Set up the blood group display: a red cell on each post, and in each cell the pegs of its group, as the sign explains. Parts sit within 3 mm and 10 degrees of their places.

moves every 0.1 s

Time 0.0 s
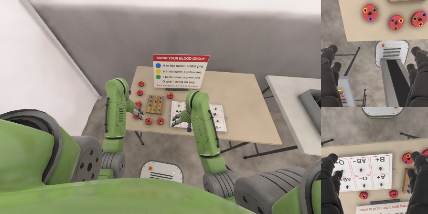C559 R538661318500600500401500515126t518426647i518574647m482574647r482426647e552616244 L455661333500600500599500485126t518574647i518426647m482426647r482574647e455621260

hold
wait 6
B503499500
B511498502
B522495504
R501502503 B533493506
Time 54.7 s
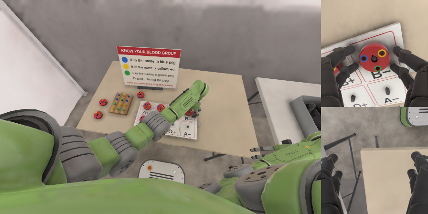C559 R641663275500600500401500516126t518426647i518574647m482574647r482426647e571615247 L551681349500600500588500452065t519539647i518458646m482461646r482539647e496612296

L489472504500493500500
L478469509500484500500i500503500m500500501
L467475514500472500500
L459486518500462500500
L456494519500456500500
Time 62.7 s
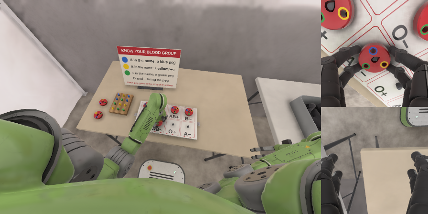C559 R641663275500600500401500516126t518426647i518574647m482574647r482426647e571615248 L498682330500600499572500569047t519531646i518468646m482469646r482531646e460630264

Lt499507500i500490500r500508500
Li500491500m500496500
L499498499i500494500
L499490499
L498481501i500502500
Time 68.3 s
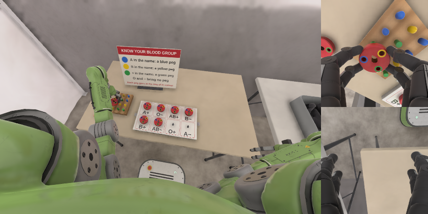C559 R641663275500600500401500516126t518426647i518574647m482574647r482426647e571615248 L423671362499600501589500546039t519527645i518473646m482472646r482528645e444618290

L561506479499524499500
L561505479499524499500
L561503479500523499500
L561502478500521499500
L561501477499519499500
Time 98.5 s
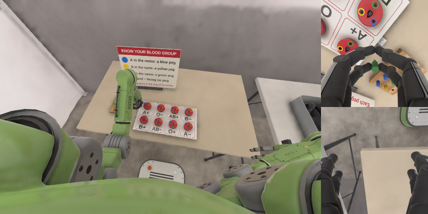C559 R641663275500600500401500516126t518426647i518574647m482574647r482426647e571616248 L465664351499600500411499455000t518507646i518494646m482489646r482514646e457627279

L551515505
L537520503
L520522501
L508517500
L502508500
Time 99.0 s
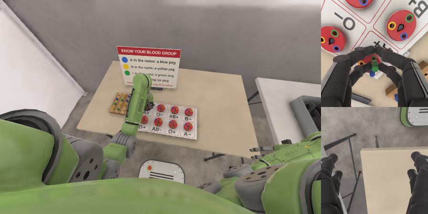C559 R641663275500600500401500516126t518426647i518574647m482574647r482426647e571616247 L479673352500600500411500455000t518507646i518494646m482488646r482514646e461633281

hold
hold
hold
L499502500
L500503501
L500505501
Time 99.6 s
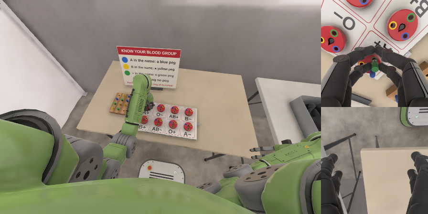C559 R641663275500600500401500516126t518426647i518574647m482574647r482426647e571616248 L479674353500600500411500455000t518507646i518494646m482488646r482514646e461633281

L500507500
L499507499
L500506499
L499507499
L500507500
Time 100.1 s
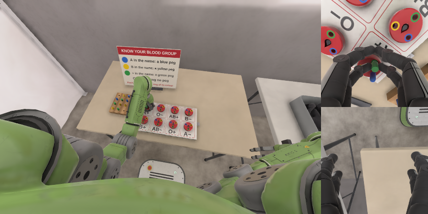C559 R641663275500600500401500516126t518426647i518574647m482574647r482426647e571616248 L479677353500600500411500455000t518507646i518494646m482488646r482514646e461635281

hold
hold
L499501499
hold
hold
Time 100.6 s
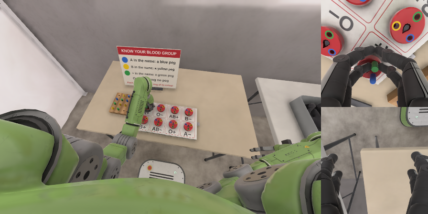C559 R641663275500600500401500516126t518426647i518574647m482574647r482426647e571616248 L479678353500600500411500455000t518507646i518494646m482488646r482514646e461635281

Lm500505498
Lt500503500i500497500m500501499r500499499
Lt500509501i500490501m500495500r500503500
Lt500512500i500487501m500492500r500506500
Lm500492501r500506501
Lt500505500
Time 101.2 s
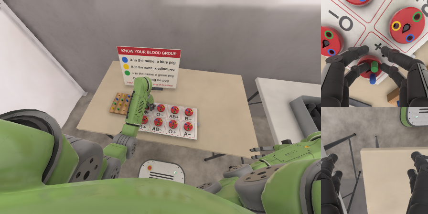C559 R641663275500600500401500516126t518426647i518574647m482574647r482426647e571616248 L479678353500600500411500455021t518519646i518482647m482482646r482519646e461635280

Lr500501500
Lm500497500
L500498499m500497500
L500490499
L497481500m500500501
L487476501m500501500
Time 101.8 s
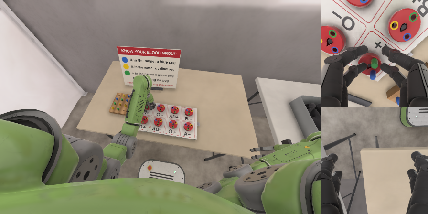C559 R641663275500600500401500516126t518426647i518574647m482574647r482426647e571616248 L479675353500600500411500455024t518520646i518480647m482478647r482520646e461634281

L474476503m500502500
L458483505
L447492506
L443499507
L446503507
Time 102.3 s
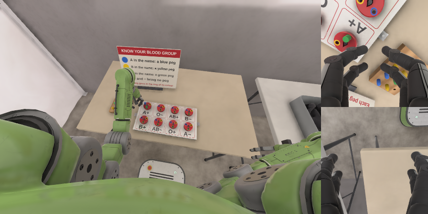C559 R641663275500600500401500516126t518426647i518574647m482574647r482426647e571616248 L459666355501600500411501455024t518520646i518480647m482480647r482520646e455629283

L453508505
L464512504
L477515502
L488514501
L495508500
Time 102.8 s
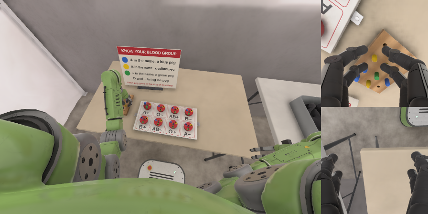C559 R641663275500600500401500516126t518426647i518574647m482574647r482426647e571616248 L440672357501600500411500455024t518520646i518480647m482480647r482520646e451631284

hold
hold
L501506500
L501512501
L501514500
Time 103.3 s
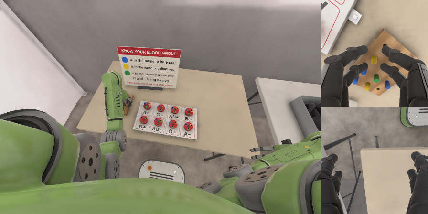C559 R641663275500600500401500516126t518426647i518574647m482574647r482426647e571616248 L439675358500600500411500455024t518520646i518480647m482480647r482520646e451632284

L500513499
L500511499
L500509500
hold
L500502499
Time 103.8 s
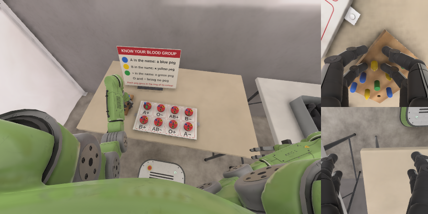C559 R641663275500600500401500516126t518426647i518574647m482574647r482426647e571616248 L440680358500600500411500455024t518520646i518480647m482480647r482520646e451634284

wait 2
Lt500497500i500503500m500503500r500498500
Lt500495500i500505500m500505500r500496500
Li500505500m500505500
Lt500495500i500505500m500505500r500496500
Lt500495500i500505500m500505500r500496500
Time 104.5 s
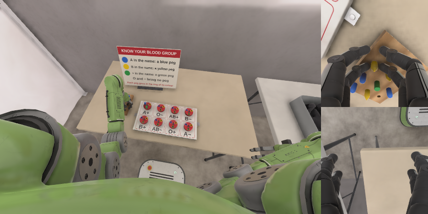C559 R641663275500600500401500516126t518426647i518574647m482574647r482426647e571616248 L440681358500600500411500455013t518515646i518485647m482485647r482516646e451634283

Lt500495500i500505500m500505500r500496500
Lt500495500i500505500m500506500r500496500
Lt500495500i500505500m500501499r500501500
Lt500495500i500505500r500501500
Lt500499500i500501500m500504499r500498500
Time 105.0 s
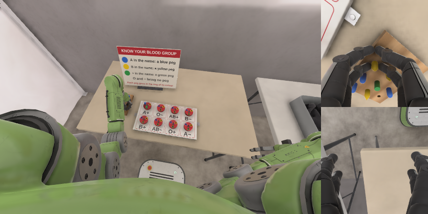C559 R641663275500600500401500516126t518426647i518574647m482574647r482426647e571616248 L440680358500600500411500455000t518507647i518492647m482487647r482515647e451634283

Lt500498498i500505497m500509497r500492497
L499496499t500494496i500511494m500515495r500486495
L500492499t500490495i500515492m500519492r500481492
L500488500t500497499i500505498m500509497r500491497
L500485500t500499500i500502499m500506498r500494498
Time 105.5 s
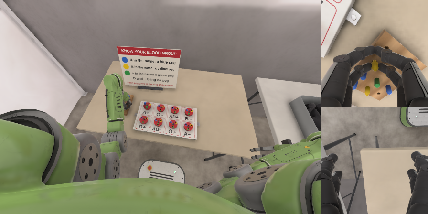C559 R641663275500600500401500516126t518426647i518574647m482574647r482426647e571616248 L440677358500600500411500455000t518506646i518494645m482489647r482514647e451633284

L503477498t500500499
L509472495i500502499
L526480489t500499499
L543492481500501500500
L553503476500502500500
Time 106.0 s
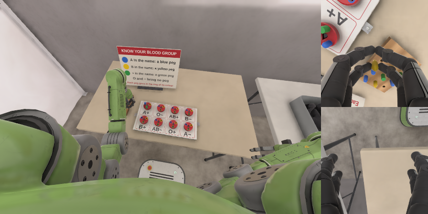C559 R641663275500600500401500516126t518426647i518574647m482574647r482426647e571616248 L448668355500600500411500455000t518507645i518494646m482488647r482514647e454630281

L554508473t500498500i500503499
L551504468
L546497465
L536498465499498499500
L525504469
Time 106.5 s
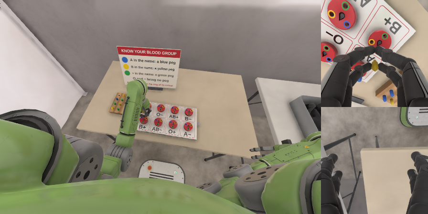C559 R641663275500600500401500516126t518426647i518574647m482574647r482426647e571616248 L476668337499600501410500456000t518507646i518494646m482488647r482514647e458633267

L514512481
L506517492
L501513498
Le497485492
hold
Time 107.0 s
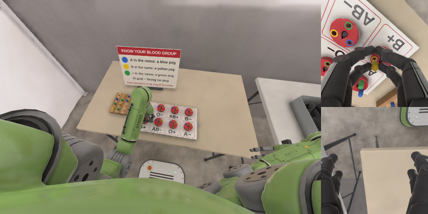C559 R641663275500600500401500516126t518426647i518574647m482574647r482426647e571616247 L479673332500600500411500455000t518507646i518494646m482488647r482514647e457637263

Le497482493
hold
hold
L500502500
L501503500
L500505500
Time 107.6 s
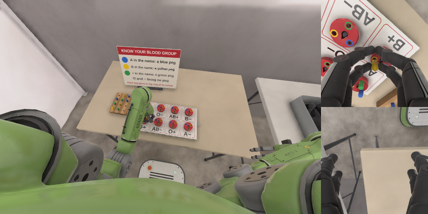C559 R641663275500600500401500516126t518426647i518574647m482574647r482426647e571616248 L480674332500600500411500455000t518507646i518494646m482488647r482514647e458637263

L500506500
L500507500e499501498
L500507499e499501497
L499507499e499501497
L499507500
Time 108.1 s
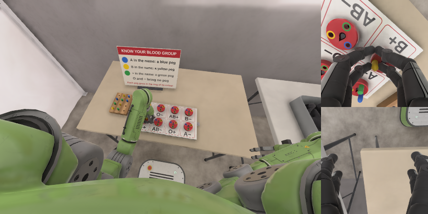C559 R641663275500600500401500516126t518426647i518574647m482574647r482426647e571616248 L480677332500600500411500455000t518507646i518494646m482488647r482514647e457638262

hold
hold
L500501499
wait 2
Lt500502500i500499500m500503498r500497499
Lt500508500i500492500m500497499r500502499
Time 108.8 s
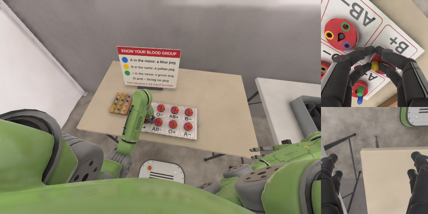C559 R641663275500600500401500516126t518426647i518574647m482574647r482426647e571616248 L480678332500600500411500455000t518508646i518493646m482488647r482514647e457638262

Lt500512501i500487501m500492500r500506500
Li500488501m500492500r500506500
Lt500506500r500506500
hold
Lm500499500
